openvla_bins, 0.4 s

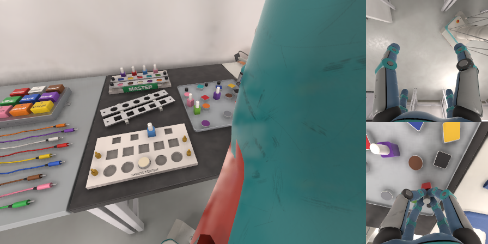R 253 -122 570, 0 71 70, 97 18 -18, 9, tips 0 -11 123, 10 0 123, 0 12 123, -12 0 123. L -458 125 -337, 0 71 71, 50 -61 61, 126, tips 0 73 123, 73 0 123, 0 -73 123, -73 0 123. Base. Head -60 45. Camera 377, 0 -71 -71

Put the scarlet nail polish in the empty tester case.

88 128 100 128 138 137 0 128 128 128 128 128 128 128 128 128 128 128 128 128 128 128 128 128 128 255 128 128 128 128 128 128 128 128 128 128 128 128 128 128 128 128 128
